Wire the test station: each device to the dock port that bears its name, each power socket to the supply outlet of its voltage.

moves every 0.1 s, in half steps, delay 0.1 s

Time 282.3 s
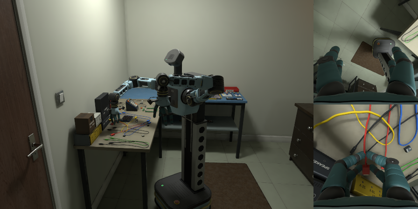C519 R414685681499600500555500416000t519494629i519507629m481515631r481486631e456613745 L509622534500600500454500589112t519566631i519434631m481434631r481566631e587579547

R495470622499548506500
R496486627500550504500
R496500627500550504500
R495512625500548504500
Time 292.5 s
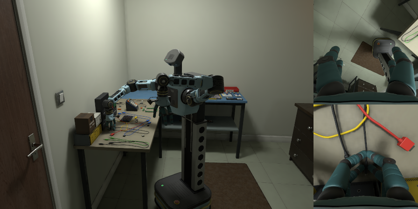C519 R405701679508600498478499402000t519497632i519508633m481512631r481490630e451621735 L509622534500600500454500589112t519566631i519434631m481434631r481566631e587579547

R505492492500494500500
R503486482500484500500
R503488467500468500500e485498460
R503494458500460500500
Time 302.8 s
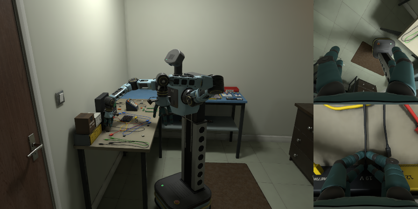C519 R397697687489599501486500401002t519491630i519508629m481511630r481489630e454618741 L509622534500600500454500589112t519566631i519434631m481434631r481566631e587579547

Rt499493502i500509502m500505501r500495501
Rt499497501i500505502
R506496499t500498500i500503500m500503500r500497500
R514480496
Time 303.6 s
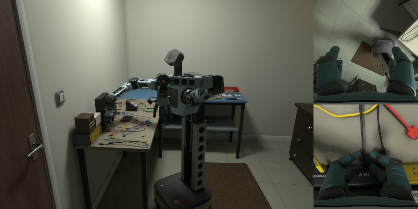C519 R400692684489599501485499401018t519483631i519517631m481517631r481483631e454617742 L509622534500600500454500589112t519566631i519434631m481434631r481566631e587579547

R552496379499516491500e462504415
R557498367498516489500e463502405
R557498364496518490500
R555500368496516490500
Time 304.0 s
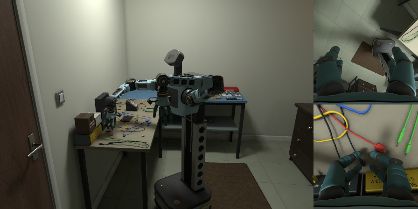C519 R408691663495600501476500403018t519483631i519517631m481517631r481483631e449617730 L509622534500600500454500589112t519566631i519434631m481434631r481566631e587579547

R553500376495516491500
R545502397496512493500
R536504424497510495500
R522502456
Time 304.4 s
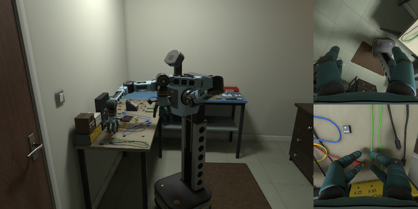C519 R416691643500600500467500406018t519483631i519517631m481517631r481483631e445619714 L509622534500600500454500589112t519566631i519434631m481434631r481566631e587580548

R512502481
hold
hold
hold
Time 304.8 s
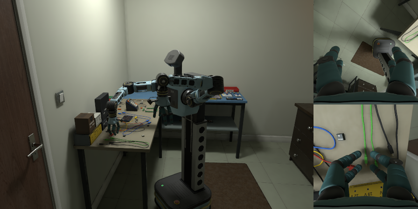C519 R418692639500600499466499406018t519483631i519517631m481517631r481483631e445619710 L509622534500600500454500589112t519566631i519434631m481434631r481566631e587580548

hold
R504516500500496500500
R506532499501494497500
R506546499501492497500
R504548500
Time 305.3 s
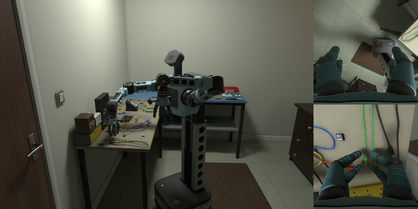C519 R418694639501600499467499406018t519483631i519517631m481517631r481483631e445620709 L509622534500600500454500589112t519566631i519434631m481434631r481566631e587580548

R506542501
R506530501
R506518501
hold
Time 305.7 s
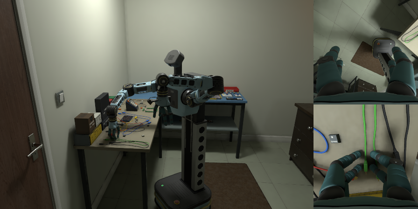C519 R418701639502600499469500405018t519483631i519517631m481517631r481483631e445624708 L509622534500600500454500589112t519566631i519434631m481434631r481566631e587580548

hold
Rt500506500i500495500m500495500r500505500
hold
Rm500495500r500505500
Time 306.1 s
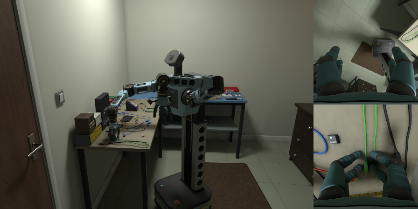C519 R418702639502600499469500405016t519484631i519516631m481517631r481483631e445624708 L509622534500600500454500589112t519566631i519434631m481434631r481566631e587580548

Rt500502499m500497499r500503499
Rt500507497i500491496m500490496r500510496
Rt500511495i500484493m500483493r500517493
Rt500513494i500480490m500479490r500521490
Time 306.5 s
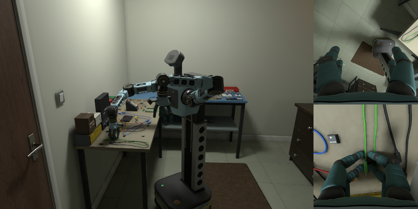C519 R418702639502600499469500405004t519491630i519511630m481512630r481488630e445624708 L509622534500600500454500589112t519566631i519434631m481434631r481566631e587580548

Rt500510495i500485492m500481491r500519491
Rt500509496i500486493m500482492r500517492
Ri500487494m500483492
Rt500508497i500488495m500484493r500516493
R504492500t500507497i500489495m500485493r500515493
R504476502i500490495m500485494r500514494
R501448506500498500500t500515492i500478487m500473485r500526485
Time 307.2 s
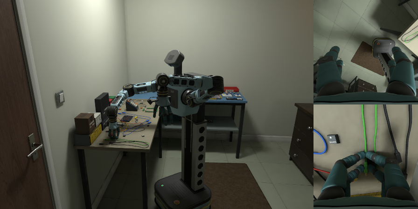C519 R418702639502600499469500405000t519494629i519507629m481510630r481490630e445624708 L509622534500600500454500589112t519566631i519434631m481434631r481566631e587580548

R502418511t500525483i500465472m500461470r500539470
R500394519t500528479i500461465m500457462r500543463e499456524
R498378527501498502500e500450526
R496376543501496502500e505450542
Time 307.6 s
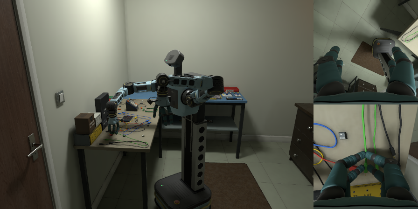C519 R418692640502600499470500405000t519495629i519505629m481510630r481490630e445619712 L509622534500600500454500589112t519566631i519434631m481434631r481566631e587580548

R492380559501496502500r500542463e508454547
R488394580502494503500e514468564
R484416601502492503500e519476573
R481440617503490505500
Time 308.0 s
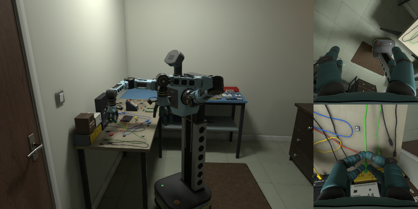C519 R416669650500600499473499404000t519495628i519505629m481510630r481491630e446610721 L509622534500600500454500589112t519566631i519434631m481434631r481566631e587580548

R479468630503490505500
R478492636503490505500
R476510637503490505500
R477534631503490505500
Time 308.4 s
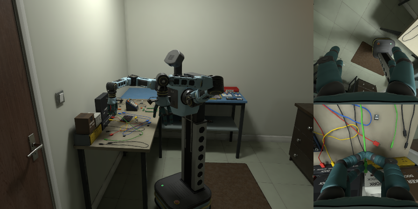C519 R412662671496600499478499402000t519495628i519505628m481510630r481491630e453609738 L509622534500600500454500589112t519566631i519434631m481434631r481566631e587580547

R480560620503490505500
R484588601503492505500
R488608580504494502500
R493618561502496503500
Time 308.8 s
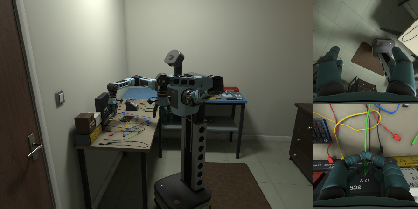C519 R407671692494600500484499401000t519495628i519505628m481510630r481491630e461614752 L509622534500600500454500589112t519566631i519434631m481434631r481566631e587580547

R496616543501496502500
R499602529t500526481
R502580518501498502500e487512487
R504552510
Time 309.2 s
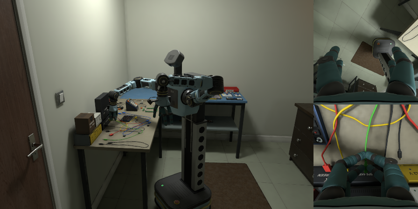C519 R406688700493600501486500401000t519496628i519505628m481510630r481491630e464618754 L509622534500600500454500589112t519566631i519434631m481434631r481566631e587580547

R503526505
hold
hold
hold
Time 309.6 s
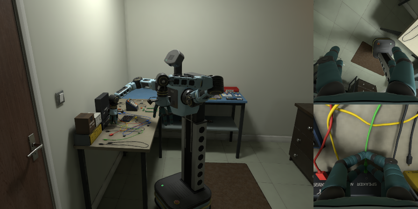C519 R405697702492600501487500401000t519496628i519505628m481510630r481491630e463619754 L509622534500600500454500589112t519566631i519434631m481434631r481566631e587580547

hold
R503498498
R501498494
R497498495501498502500
R496500498
R496500500
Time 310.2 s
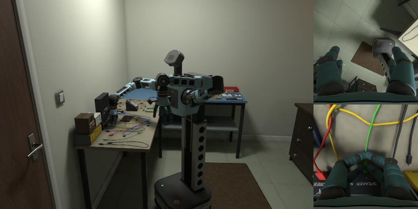C519 R405697702492600501487500401000t519496628i519505628m481510630r481491630e463619754 L509622534500600500454500589112t519566631i519434631m481434631r481566631e587580547

R496500500
R496498500
R494500499
R496500500
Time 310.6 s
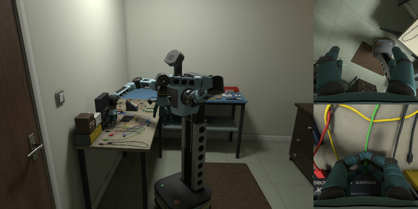C519 R403697702492600501488500401000t519496628i519505628m481510630r481491630e462619753 L509622534500600500454500589112t519566631i519434631m481434631r481566631e587580547

R497500499
R498498501
R498494501
R496494500499500503500
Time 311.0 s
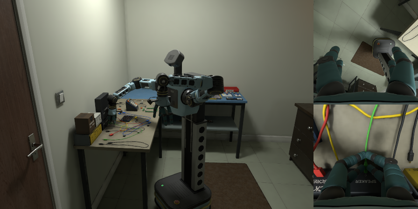C519 R402697702492600501488500401000t519496628i519505628m481510630r481491630e462619752 L509622534500600500454500589112t519566631i519434631m481434631r481566631e587580547

R493498500
R491502501500500504500
R489504502500500504500
R489502502500500504500
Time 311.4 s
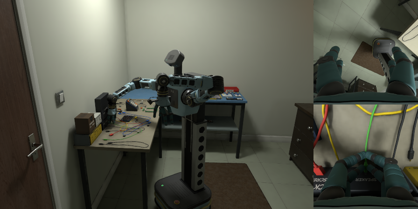C519 R401697702491600501488500401000t519496628i519505628m481510630r481491630e461619752 L510622534500600500454500589112t519566631i519434631m481434631r481566631e587580547

R487502501500500504500
R484500500
R480502503
R480502503
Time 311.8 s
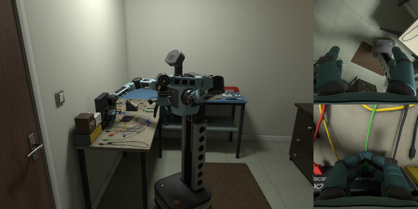C519 R400697703489599501488500401000t519496628i519505628m481510630r481491630e461619751 L510622534500600500454500589112t519566631i519434631m481434631r481566631e587579547

R480502503
R478502502
hold
R478504502
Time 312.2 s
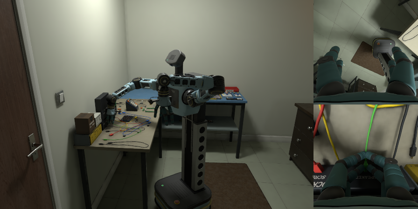C519 R399696703490599501488500401000t519496628i519505628m481509630r481491630e460619750 L510622534500600500454500589112t519566631i519434631m481434631r481566631e587579548

R480504503
hold
hold
hold
R500500500t499526482i500463467m500458464r500542464
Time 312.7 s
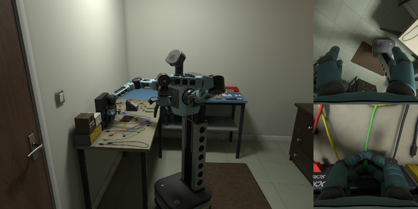C519 R398697703490599501488500401000t519496628i519505628m481509630r481491630e460619750 L510622534500600500454500589112t519566631i519434631m481434631r481566631e586579548

R514498496500500500500t499517490i500472480m500467477r500533477
R517498497t500501499i500493496m500488494r500512494
Rt500491503i500508502m500504501r500497501
R512498497t500490503i500509503m500505501r500495501
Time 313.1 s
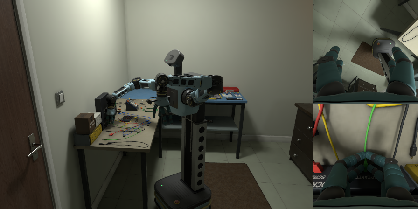C519 R398697703490599501488500401000t519494628i519506629m481510630r481489630e461619751 L508622534500600500454500589112t519566631i519434631m481434631r481566631e586579548

Rt500491503i500509503m500505501
Rt500496501r500497501
R504498500t500494500i500508500m500506500r500494500
R508484498t500493500i500508500m500507500r500493500
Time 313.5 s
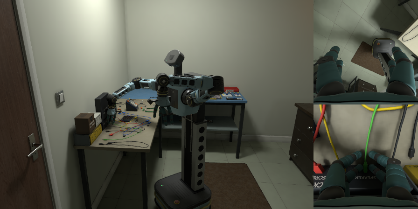C519 R400696702489599501488500401014t519484631i519514631m481515631r481485631e461619752 L510622534500600500454500589112t519566631i519434631m481434631r481566631e587580547

R515468493500496500500m500506500
R522464479499488498500
R526472463501476497500
R530484437500460496500
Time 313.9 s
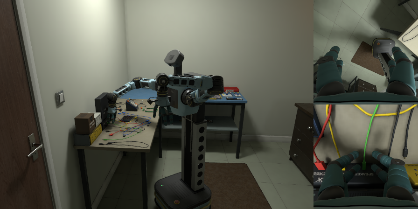C519 R402692701490599501492500400028t519478631i519521631m481522631r481479631e462618753 L509622534500600500454500589112t519566631i519434631m481434631r481566631e587580547

R530494416500448493500
R533500400502438492500e453496439
R534502395502434492500
R535500392502432492500
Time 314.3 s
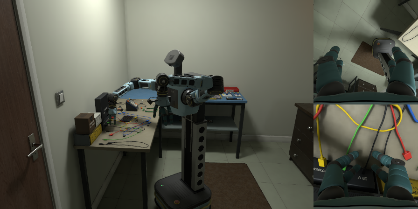C519 R406691686494600499523500403028t519478631i519522631m481522631r481478631e458618748 L509622534500600500454500589112t519566631i519434631m481434631r481566631e587580547

R532500391502432492500
R531500397505436492500
R527502406503442493500
R522502425504454495500
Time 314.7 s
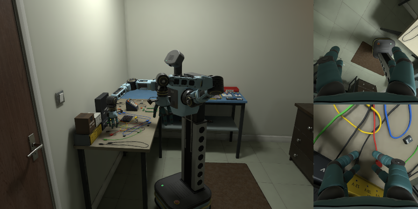C519 R411691668499600500559500419028t519478631i519522631m481522631r481478631e451617735 L509622534500600500454500589112t519566631i519434631m481434631r481566631e587580548

R519504444502466496500
R512502467502480499500
R507500484500490500500
hold
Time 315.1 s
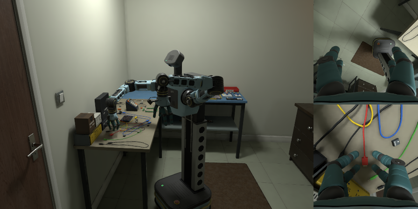C519 R414691659501600502573500432028t519478631i519522631m481522631r481478631e447618726 L509622534500600500454500589112t519566631i519434631m481434631r481566631e587580548

hold
hold
R501516502498500501500
R498534504497500502500
R496548505495500503500
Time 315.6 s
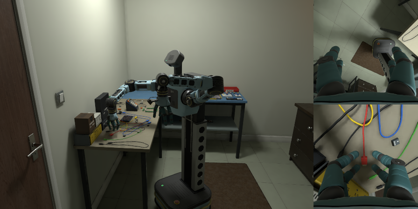C519 R413692659501600501574500433028t519478631i519522631m481522631r481478631e447618725 L509622534500600500454500589112t519566631i519434631m481434631r481566631e587580548

R498552504e499518491
R500544500
R503534501499498503500
R504520500
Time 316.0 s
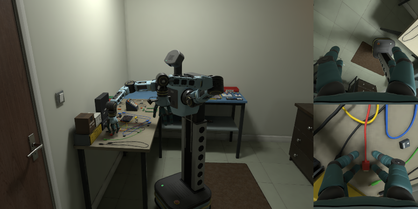C519 R412700659500600499574499433028t519478631i519522631m481522631r481478631e447621725 L509622534500600500454500589112t519566631i519434631m481434631r481566631e587580548

hold
R504504500
Rt500507500i500494500m500494500r500506500
Rt500504499i500497499m500497499r500503499
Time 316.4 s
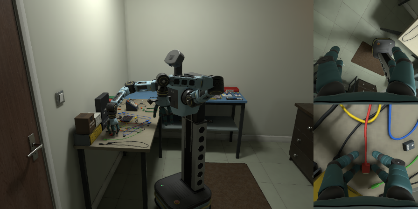C519 R412702659499600499575500433028t519478631i519522631m481522631r481478631e447622725 L510622534500600500454500589112t519566631i519434631m481434631r481566631e587580548

Rt500507498i500491497m500491497r500509497
Rt500510497i500485495m500485495r500515495
Rt500510497i500484495m500484495r500516495
Ri500489496m500486495r500514495
